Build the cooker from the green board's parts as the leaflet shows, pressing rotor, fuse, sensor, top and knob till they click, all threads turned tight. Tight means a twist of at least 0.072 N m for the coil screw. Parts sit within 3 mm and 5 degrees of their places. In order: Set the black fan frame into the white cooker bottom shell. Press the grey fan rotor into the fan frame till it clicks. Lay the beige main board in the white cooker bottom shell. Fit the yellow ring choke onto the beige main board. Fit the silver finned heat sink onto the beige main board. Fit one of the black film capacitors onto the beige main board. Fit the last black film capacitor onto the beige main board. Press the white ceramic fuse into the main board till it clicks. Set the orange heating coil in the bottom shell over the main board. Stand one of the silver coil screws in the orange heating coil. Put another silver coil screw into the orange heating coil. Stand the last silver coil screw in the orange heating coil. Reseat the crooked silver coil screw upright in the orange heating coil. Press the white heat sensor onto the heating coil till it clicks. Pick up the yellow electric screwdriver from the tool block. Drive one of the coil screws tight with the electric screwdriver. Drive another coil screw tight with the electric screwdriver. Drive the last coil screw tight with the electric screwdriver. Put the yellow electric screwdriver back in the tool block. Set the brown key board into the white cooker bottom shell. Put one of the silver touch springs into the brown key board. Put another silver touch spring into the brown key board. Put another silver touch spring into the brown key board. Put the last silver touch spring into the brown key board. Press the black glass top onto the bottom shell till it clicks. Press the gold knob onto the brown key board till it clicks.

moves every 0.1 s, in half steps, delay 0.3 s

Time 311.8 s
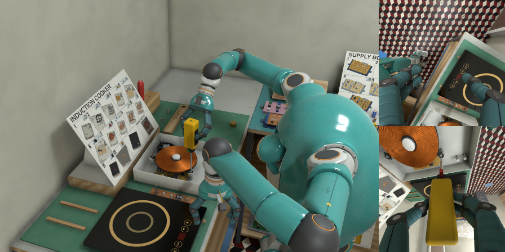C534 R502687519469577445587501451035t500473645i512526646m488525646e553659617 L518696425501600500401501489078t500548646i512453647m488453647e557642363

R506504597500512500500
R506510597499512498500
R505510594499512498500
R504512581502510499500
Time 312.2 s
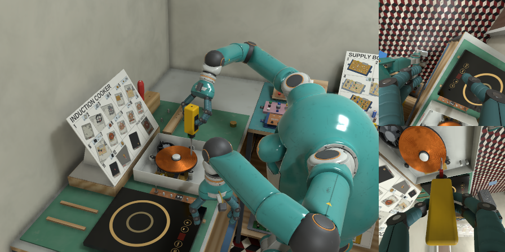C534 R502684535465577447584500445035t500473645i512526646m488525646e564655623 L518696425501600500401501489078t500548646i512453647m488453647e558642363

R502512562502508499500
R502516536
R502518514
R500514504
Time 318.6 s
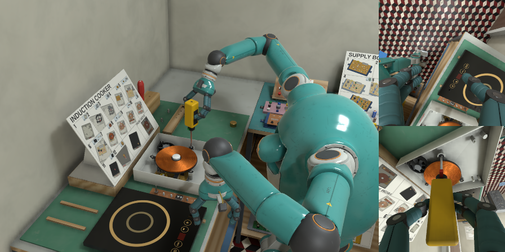C534 R503693556460578452578502438035t500474645i512526646m488525646e586649630 L518696425501600500401501489078t500548646i512453647m488453647e557643363

hold
R503512501
hold
R502510499
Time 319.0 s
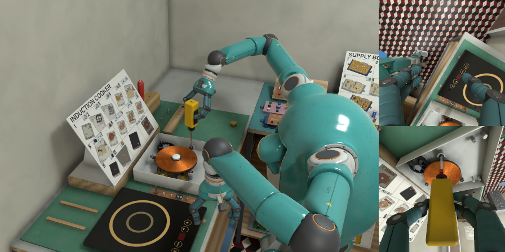C534 R502693557460578452578502438035t500474645i512526646m488525646e586649630 L518696425501600500401501489078t500548646i512453647m488453647e557643363

hold
hold
R501510502
hold
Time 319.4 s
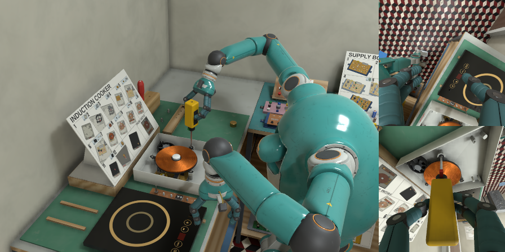C534 R503693556460578452578502438035t500474645i512526646m488525646e586649630 L518696425501600500401501489078t500548646i512453647m488453647e557643363

hold
hold
R502510499
hold
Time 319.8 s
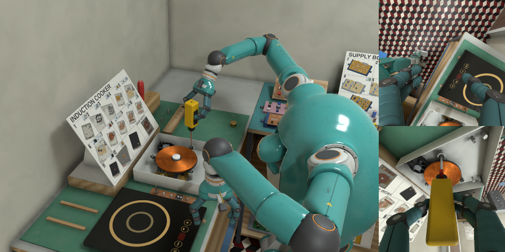C534 R502693557460578452578502438035t500474645i512526646m488525646e586649630 L518696425501600500401501489078t500548646i512453647m488453647e557643363

R503512501
hold
hold
R500510500
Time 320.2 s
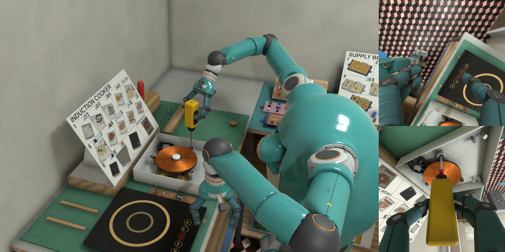C534 R503693556460578452578502438035t500474645i512526646m488525646e586649630 L518696425501600500401501489078t500548646i512453647m488453647e557642363

Rt500538480m500470488
hold
hold
hold
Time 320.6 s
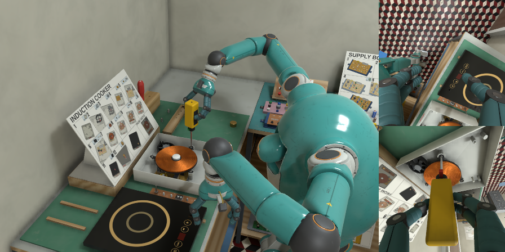C534 R503693557460578452579502438035t500473645i512526646m488525646e586649630 L518696425501600500401501489078t500548646i512453647m488453647e557642363

Rt500539480i500472490
R503510501
R503512501
hold
